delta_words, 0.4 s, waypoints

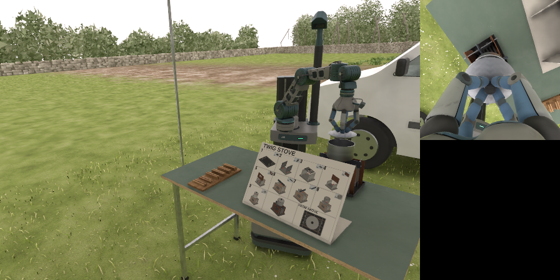R 617 398 1251, 0 100 0, -86 0 50, 17, tips 0 -16 156, 17 0 157, 0 19 157, -19 0 157. Base. Camera 1479, -2 32 95, 100 5 0

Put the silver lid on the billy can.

R down 29 near 1 tipaway 1 close 15t500522487i468500478m500465476r534500476 B500500500
